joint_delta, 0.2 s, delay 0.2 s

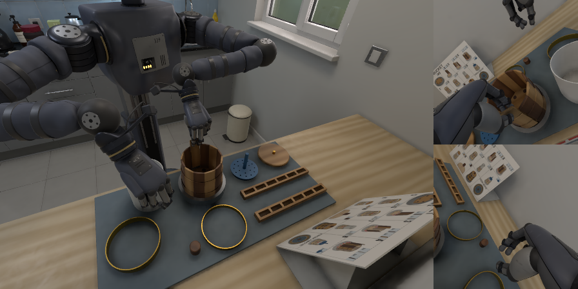R joints 71 69 -73 119 59 -65 45, 519 -273 1100, 0 0 -100, 99 17 0, 18, tips 15 31 125, 24 63 126, 6 64 125, -10 40 66, -21 40 59. L joints 85 15 -100 128 40 -89 98, 392 -45 1063, 4 -1 -100, -95 31 -4, 3, tips 15 -37 124, 24 -54 126, 7 -55 125, -10 -43 56, -22 -42 51. Torso joints 821. Base. Camera 802 -388 1530, -50 55 -67, 72 70 5

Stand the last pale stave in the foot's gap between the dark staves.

R500500500500500500500501t500499500i500500500m500500500l500500499 L493500495497487502506497t501491497i499505498m499505498r500501500l501501500 B500500500
